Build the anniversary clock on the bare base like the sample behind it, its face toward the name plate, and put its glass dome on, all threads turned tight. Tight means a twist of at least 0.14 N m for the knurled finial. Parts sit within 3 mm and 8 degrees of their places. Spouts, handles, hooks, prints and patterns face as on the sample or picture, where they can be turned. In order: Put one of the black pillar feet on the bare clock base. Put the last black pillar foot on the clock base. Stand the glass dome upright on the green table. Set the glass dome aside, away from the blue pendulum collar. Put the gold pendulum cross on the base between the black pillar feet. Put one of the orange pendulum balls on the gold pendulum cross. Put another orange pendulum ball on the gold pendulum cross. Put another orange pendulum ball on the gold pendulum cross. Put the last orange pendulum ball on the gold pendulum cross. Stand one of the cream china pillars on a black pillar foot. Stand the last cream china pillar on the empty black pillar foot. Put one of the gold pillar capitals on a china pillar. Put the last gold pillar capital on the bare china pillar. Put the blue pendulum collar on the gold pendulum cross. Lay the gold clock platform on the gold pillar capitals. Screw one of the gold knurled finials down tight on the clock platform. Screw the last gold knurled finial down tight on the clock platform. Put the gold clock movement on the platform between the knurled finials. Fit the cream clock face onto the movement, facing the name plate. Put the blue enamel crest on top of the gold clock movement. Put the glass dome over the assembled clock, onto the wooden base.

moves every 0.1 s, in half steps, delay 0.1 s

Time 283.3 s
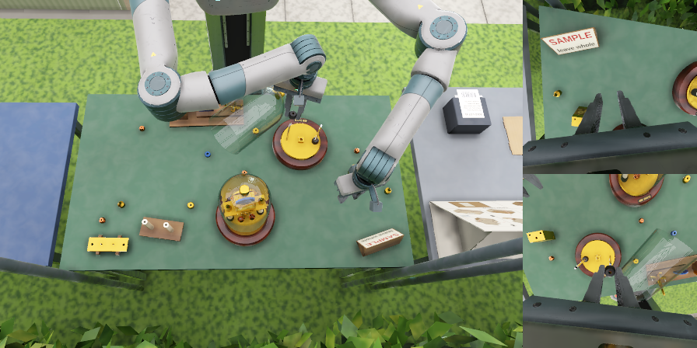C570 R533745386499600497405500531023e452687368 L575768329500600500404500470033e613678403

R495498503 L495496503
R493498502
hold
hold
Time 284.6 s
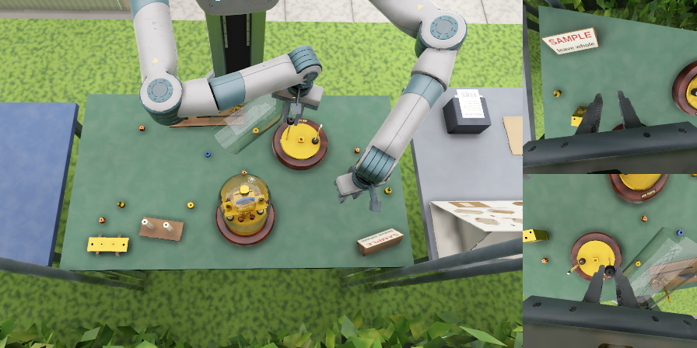C570 R532755386499600497405500531023e451693368 L574768329500600500404500470033e613678403

R499518504
R500524502
R498534501502500499500 L498498501
R498542501505500497500
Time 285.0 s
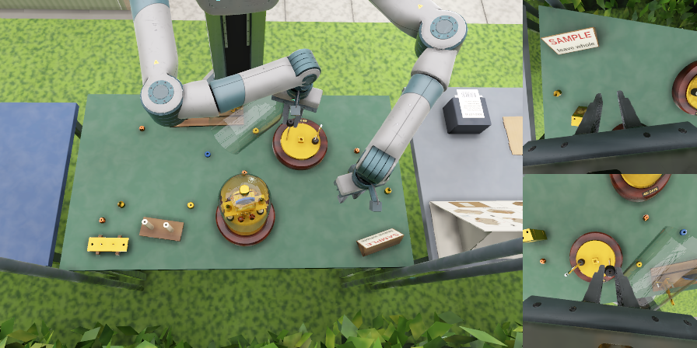C570 R533759386499600496405500531023e451696368 L574768329500600500404500470033e613678403

R498552501507500498500
R496560501
R496566501
R498568501
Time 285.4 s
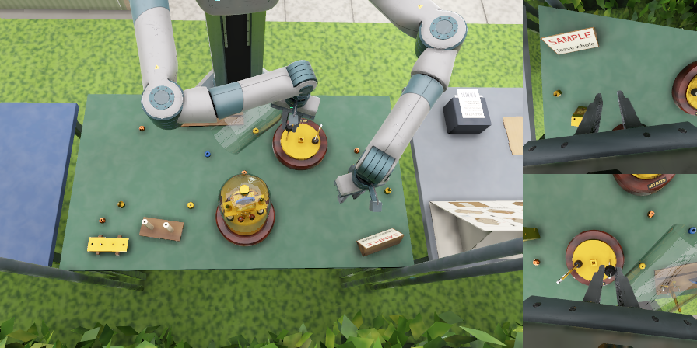C570 R532768386500600500405500531023e450702369 L574768329500600500404500470033e613678403

R498568501
R498566501
R498558501
R498548501
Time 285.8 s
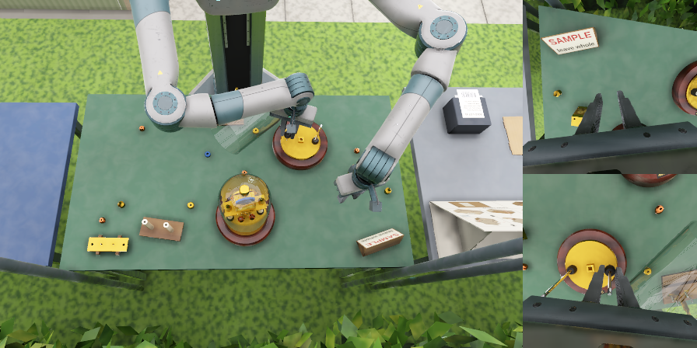C570 R532780386500600500405500531023e449709370 L574768329500600500404500470033e613678403

R498532501
R498520501
hold
hold
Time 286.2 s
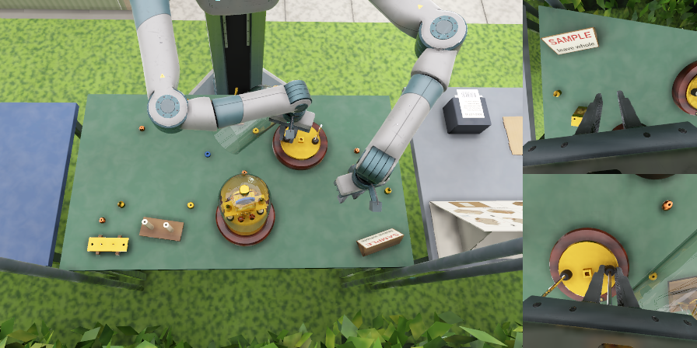C570 R532788386500600500405500531023e449713371 L574768329500600500404500470033e613678403

hold
R498498501500500500510
R498498501500500500505
hold
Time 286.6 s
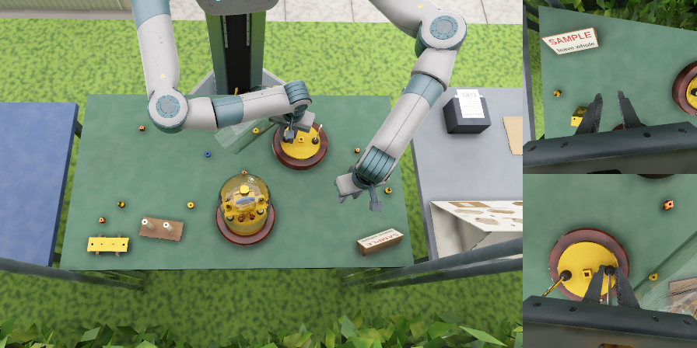C570 R532788386500600500405500531033e449713371 L574768329500600500404500470033e613678403

hold
R498490501
R498476501
R498446501
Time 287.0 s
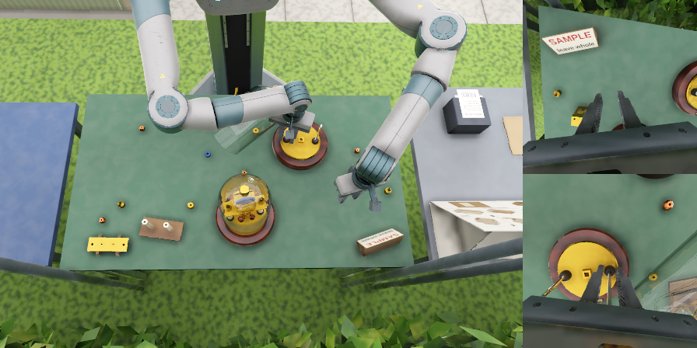C570 R532788386500600500405500531028e449713371 L574768329500600500404500470033e613678403

R500414502
R500386502
R499370504
R498370508500502500500
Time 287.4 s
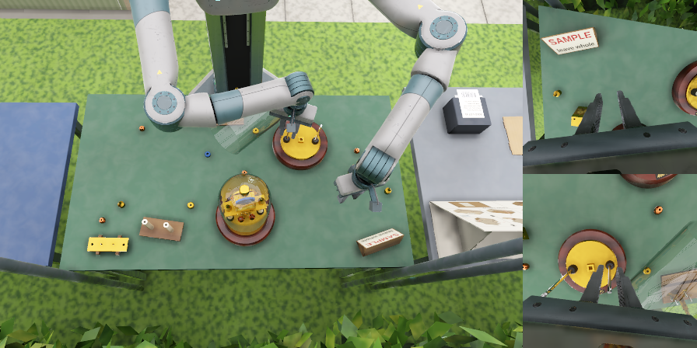C570 R532775386500600500405500531028e449706369 L574768329500600500404500470033e613678403

R499376518500508502500
R504402540497514505500
R511436571494520507500
R516476599490526508522e571468514
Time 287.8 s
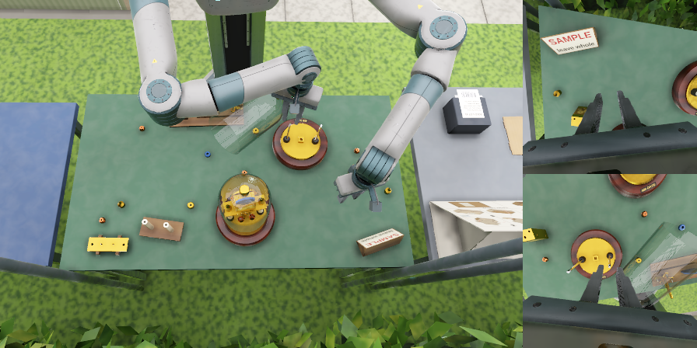C570 R533753388499600499406500535028e452692368 L574768329500600500404500470033e613678403

R516504614487532509500e587462522
R510522620487536509500e594464528
R504528623487536509500e598480536
R489536621488536507500e589508537
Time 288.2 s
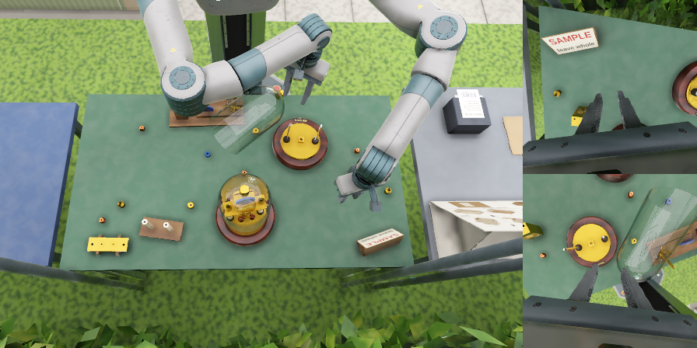C570 R536752407493599492414498551050e466685371 L575768329500600500404500470033e613677403

R475536611488532505500
R469550589488526505500
R472572561493520504500
R483588535495512503500
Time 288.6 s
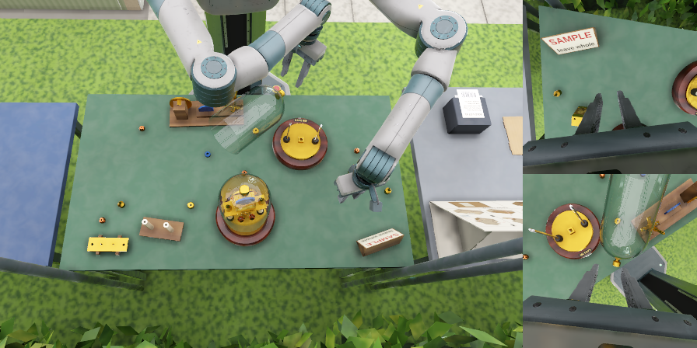C570 R533759426487598486426500567050e481687378 L574768329500600500404500470033e612678402

R490588514
R495570505
R498546501
R500524502
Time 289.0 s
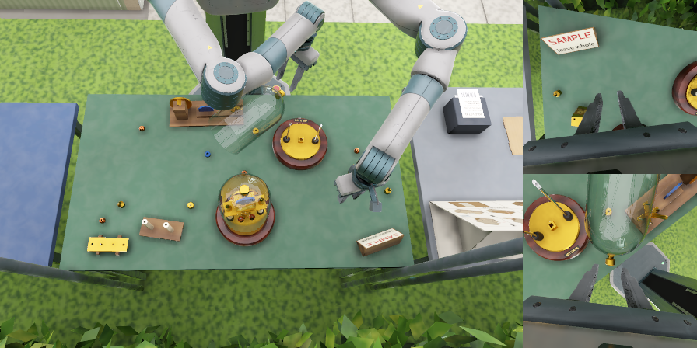C570 R531775430485598485429500571050e484697380 L574768329500600500404500470033e612678402

hold
hold
R498498501
hold
hold
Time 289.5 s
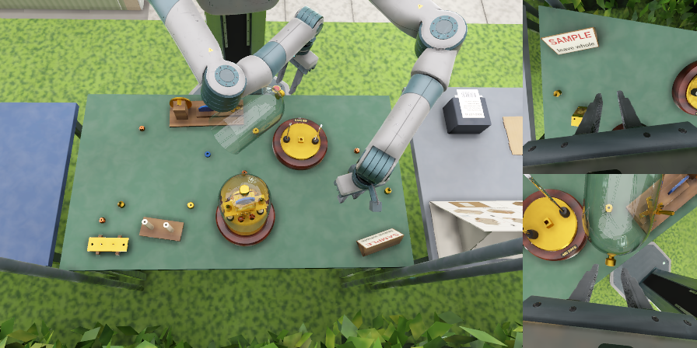C570 R531777430485598485429500571050e484698380 L574768329500600500404500470033e612678402

R491508496
R485520488
R479534484500502498500
R479542484
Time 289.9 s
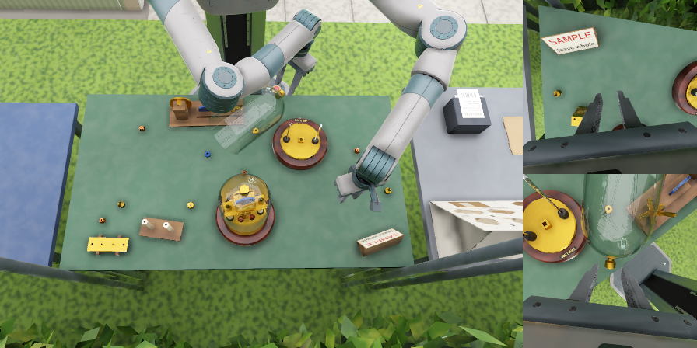C570 R530779429485598485429500571050e483699380 L575768329500600500404500470033e612678402

R485536488
R489526493
hold
R498504501
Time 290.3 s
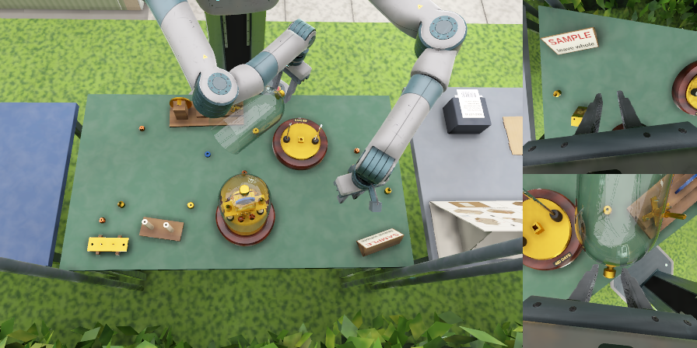C570 R527786427485598485430500571050e479703378 L574768329500600500404500470033e612678402

hold
R498498501500500500460
R498498501500500500460
R498498501500500500460
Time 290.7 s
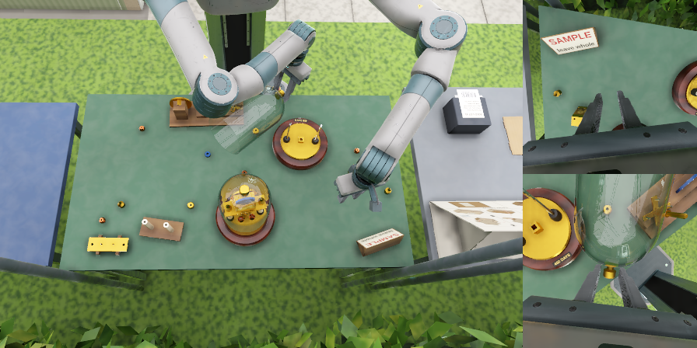C570 R527786427485598485430500571026e479703378 L574768329500600500404500470033e612678402

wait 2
R498494500502500499500
R496488499505500495500
R494478499509500490500
R492470498512500486500
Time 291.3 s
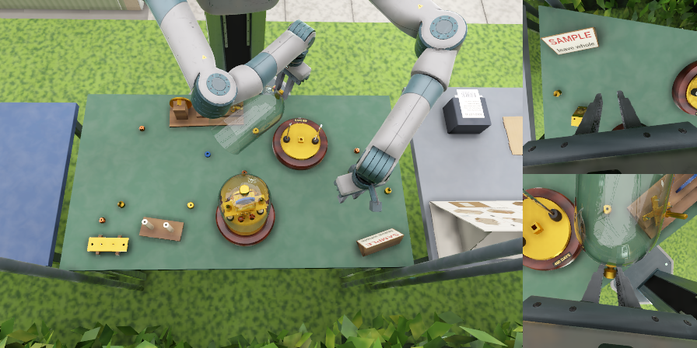C570 R527785427486598487430500572025e477703378 L575768329500600500404500470033e612678402

R493462496515500483500
R491458496517500482500
R489458493520500480500
R489460493519500482500
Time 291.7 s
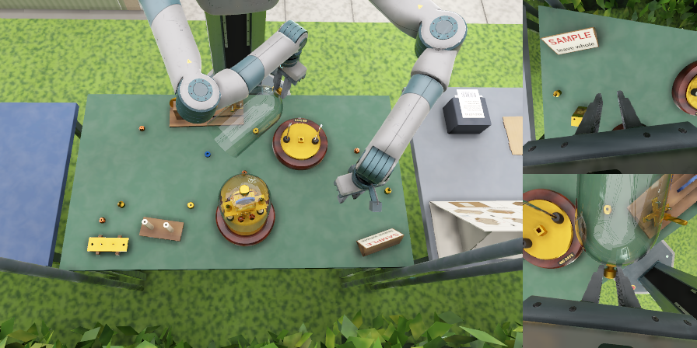C570 R527780426496600496430501572025e467702373 L574768329500600500404500470033e612678402

R490462491517500482500
R488464491517500484500
R484456490517498482500
R479444484520500480500
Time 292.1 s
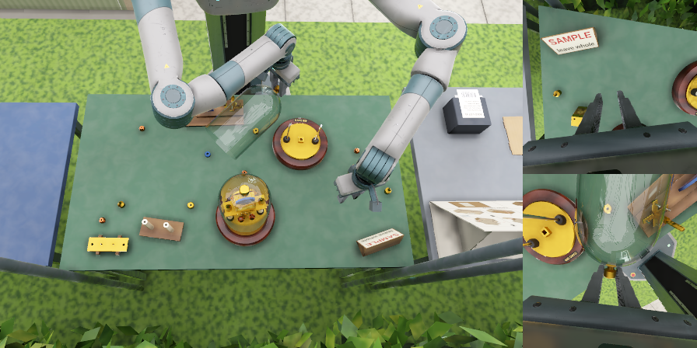C570 R525772424509599508430500571025e449702368 L575768329500600500404500470033e613678403

R476434479520500478500
R473432477522500479500
R471436476520500480500
R473444477519500482500
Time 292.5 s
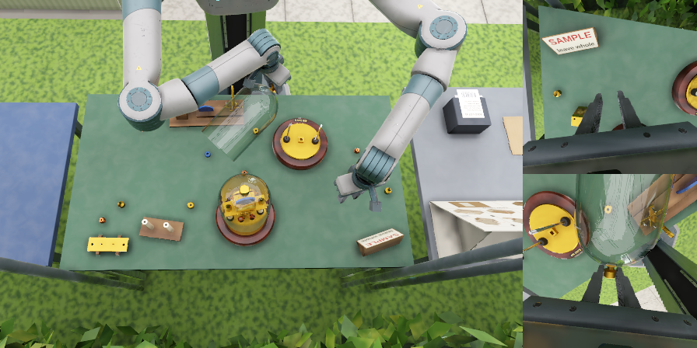C570 R521763420520596519430500571025e434701367 L574768329500600500404500470033e613678403

R476454481514500485500
R481466485511500488500
hold
R495490497503500497500
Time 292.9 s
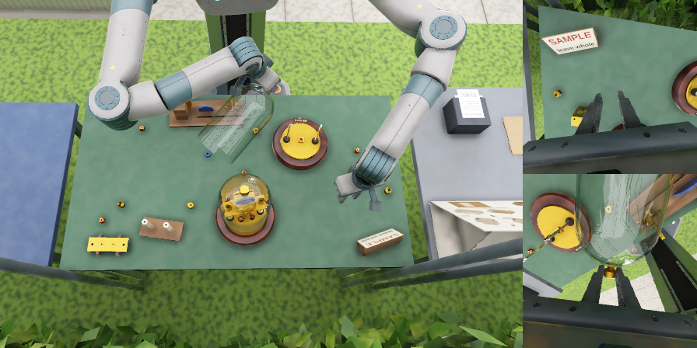C570 R517754417530591528430501571025e419701368 L574768329500600500404500470033e613678403

hold
hold
hold
R493488496503500497500
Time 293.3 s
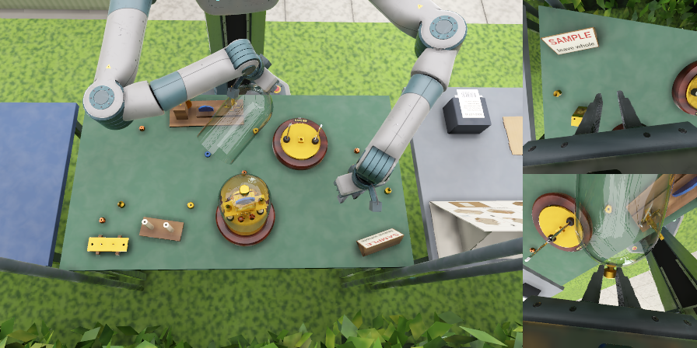C570 R517753416531590530430500571025e417701368 L574768329500600500404500470033e613678403

R484476490508500492500
R472460478514500485500
R464450470520500480500
R456446462522500477500
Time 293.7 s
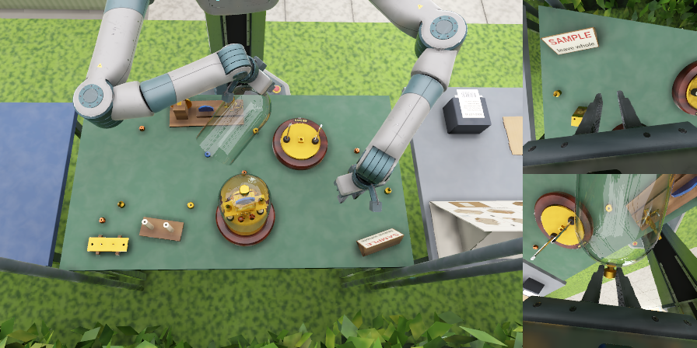C570 R514749413536586535430500571025e410702369 L574768329500600500404500470033e613678403

R451444457525500475500
R448446452525500475500
R445450449525500475500
R444454446525500475500
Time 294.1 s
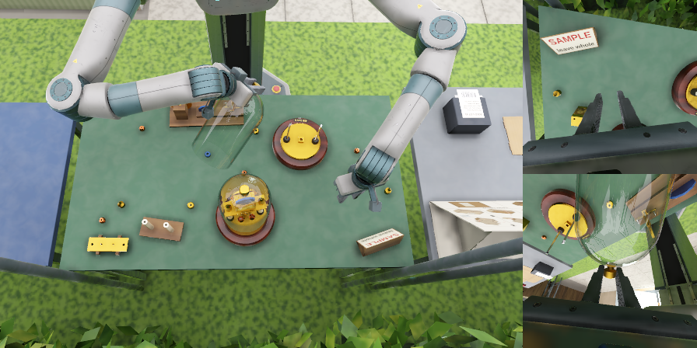C570 R506739405549573547430500571025e392706376 L574768329500600500404500470033e613678403

R442460446525500475500
R442464446525500475500
R440470443525500475500
R438474443525500475500
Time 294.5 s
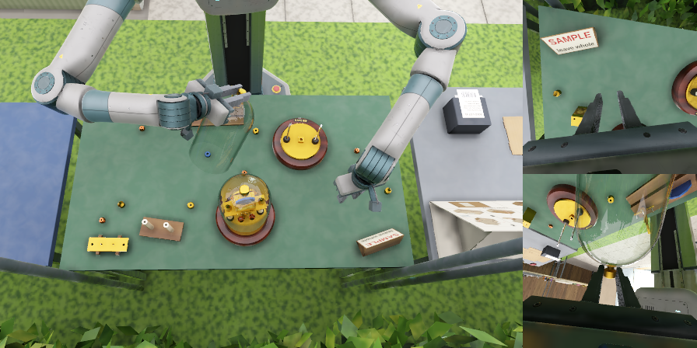C570 R496732395559556558430501571025e379712384 L574768329500600500404500470033e613678403

R439480441525500475500e470524527
R438484443524500477500e479526524
R439488441524500477500e489528518
R439494441524500477500e498532514
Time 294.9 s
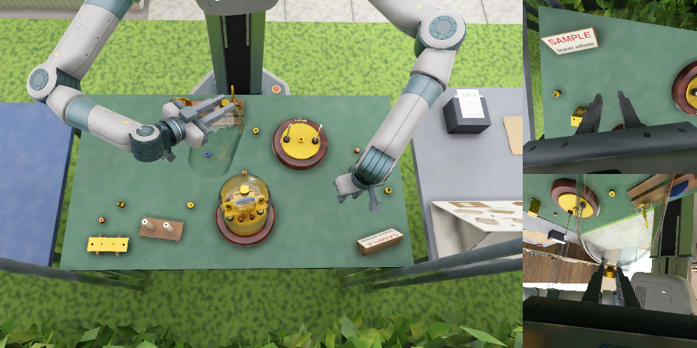C570 R484728384567536565430501571025e372717390 L574768329500600500404500470033e613678403

R438498443525500475500
R445500449522500477500
R452500455520498478500
R461502465517498484500
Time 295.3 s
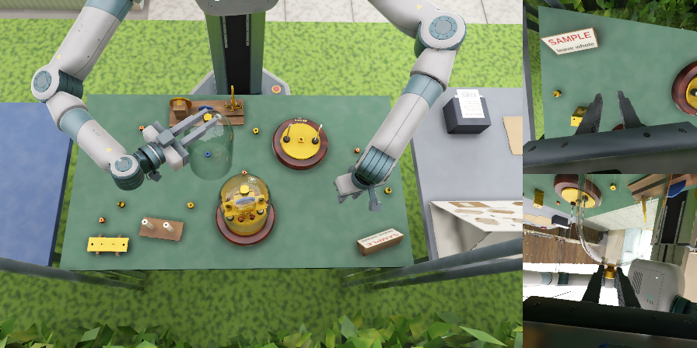C570 R474728374571516569430501572025e371723393 L574768329500600500404500470033e613678403

R470504472514498487500
R478502480511500490500
R485502486508500492500
R491502494
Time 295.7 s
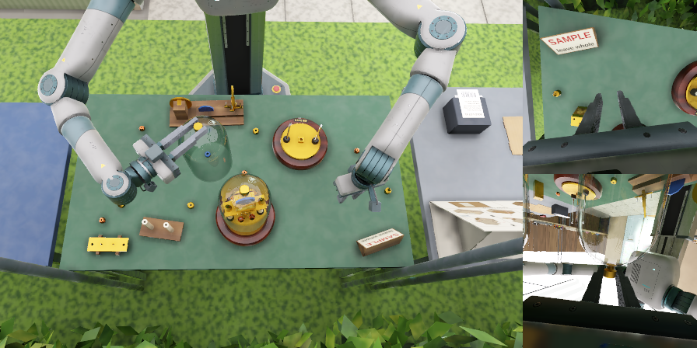C570 R468729368571504570430500572025e373726393 L574768329500600500404500470033e613678403

L500498502
hold
hold
R503506505
R506506508497500503500
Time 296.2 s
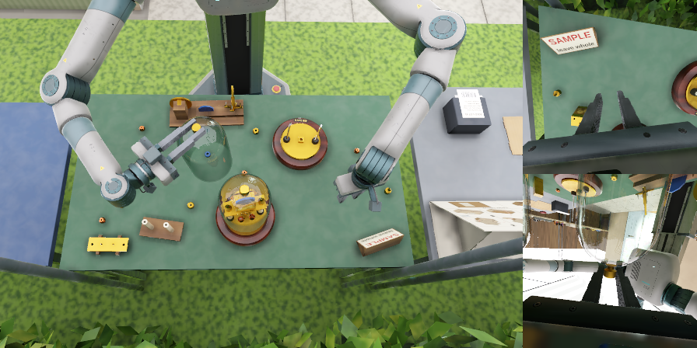C570 R467728368572501570430500572025e374727393 L574768329500600500404500470033e613678403

R512506511497500505500
R512504511496500507500
R512504511
R508502510497498505500
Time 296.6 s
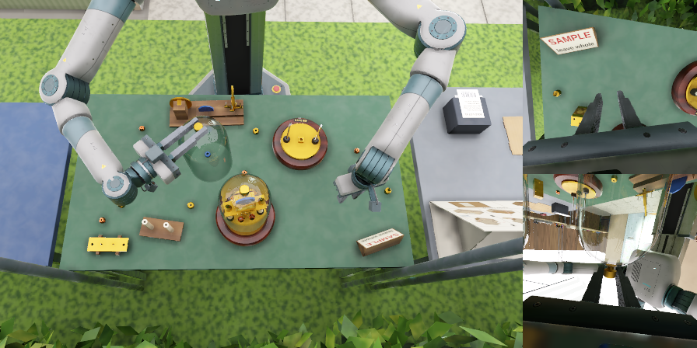C570 R469729369572504570430500572025e374727393 L574768329500600500404500470033e613678402

R504500507
hold
hold
R501500502500500500531
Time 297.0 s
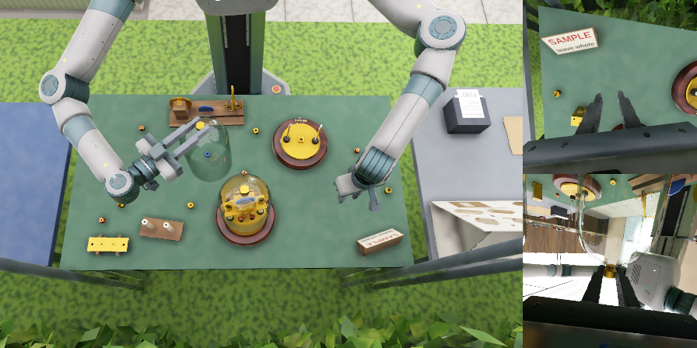C570 R470729370571506570430500571025e374726393 L574768329500600500404500470033e613678403

hold
hold
hold
hold
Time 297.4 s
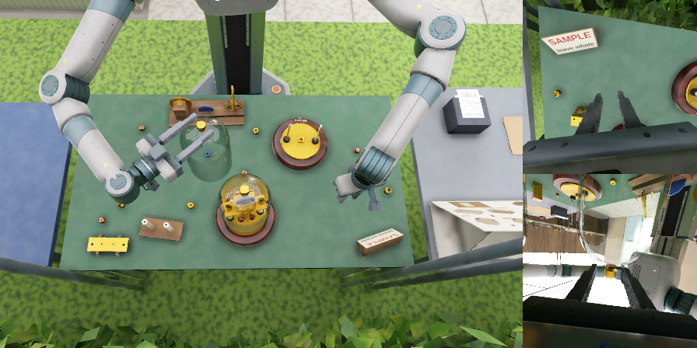C570 R470730370571506570430499571056e374727393 L574768329500600500404500470033e613678403

hold
hold
hold
R501498502
R503498503
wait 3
R489490493 L497486505
R478482482500502502500 L492470508
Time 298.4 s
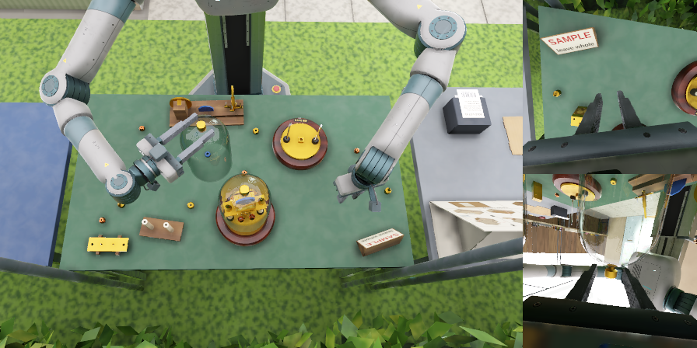C570 R470730370571506570430499571056e374727393 L574768329500600500404500470033e613678403

R456472462497502503500 L470448519500502500500
R435468446492500506500e504456476 L448434532e494458500
R414482434484500513500e505444472 L424430547500504500500e488452499
R400502433475500518500 L411434556500504500517e485454496
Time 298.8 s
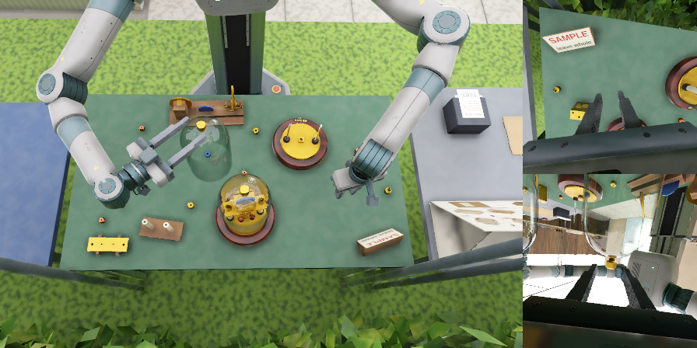C570 R462725362571510570430500571056e373720390 L568759332500600499404500471033e613671403

R394522438469498525500 L403442558500504500500e476462490
R397534443464498528500 L399444557500504500500e469464486
R404538448463496530500e496436483 L395448554502506500500e460464479
R407540451461496529484e491428485 L394448551502506500500e451468475
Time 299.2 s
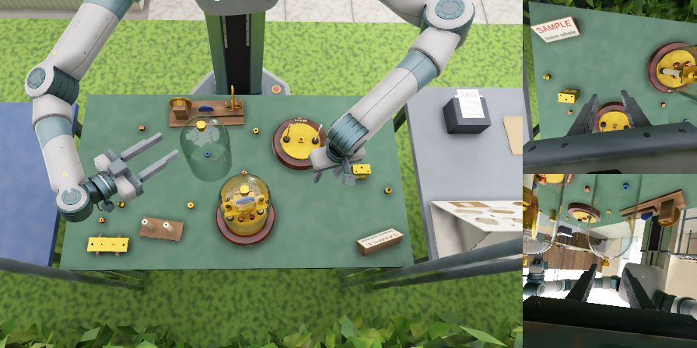C570 R446728352569529567430502571056e373713388 L553750341500600499404500473050e610665403

R411538452461496529500e488422489 L391448546502506500500e443466473
R412536455461496529500e489432493 L390448544e437466473
R414534455463496530500 L391448540502506500500e431468472
R416532456463496530500 L391448540501506502500e428468473
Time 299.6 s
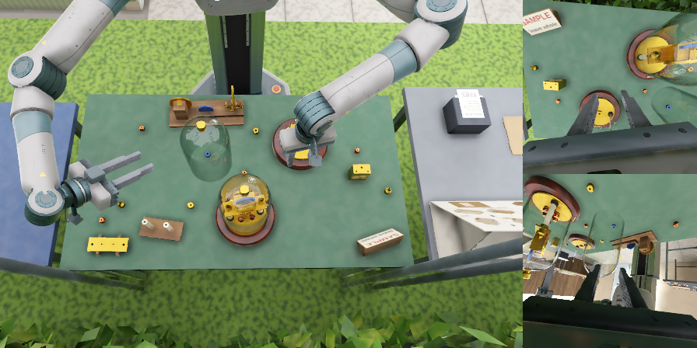C570 R430736343560554559428506569040e370700387 L534741349501600499403501477050e601658399

R419532454463496532500 L390446536500506502500
R419532454463496532500 L390448536500506502500
R419532454463494532500 L388448535500506500500
R417536454465494530500 L390448536502506500500
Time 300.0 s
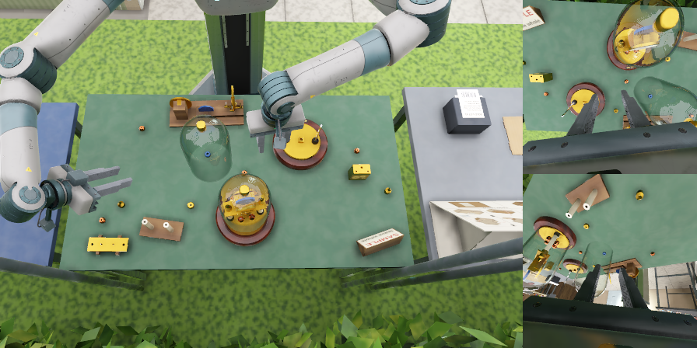C570 R415742334547575546425507565040e367694388 L514732355500600499402500480050e588651395

R419542454465494530500 L390448534e407470484
R421550455465494532500 L392450534500504502500e408470489
R427562456465494532500 L395454533500504502500e407472493
R429574461465494532500 L396460533500504502500
